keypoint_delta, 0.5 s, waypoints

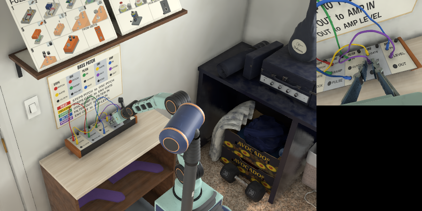R -241 1454 1683, -48 74 47, 72 2 70, 17. Base. Camera 1532, 1 62 78, 100 -1 0

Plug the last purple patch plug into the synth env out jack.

R521461478500500500500500500 B500501500
